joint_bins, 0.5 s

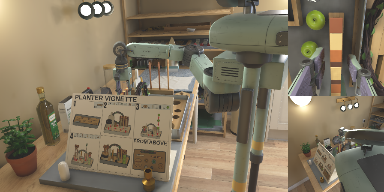R joints 54 103 -81 92 -76 98 -69, 755 -55 165, 0 1 -100, -94 -34 0, 40. Torso joints 617. Base. Camera -44 840 625, 56 -74 -37, -81 -58 -7

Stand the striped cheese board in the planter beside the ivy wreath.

128 128 128 128 128 128 128 1 128 128 128 128
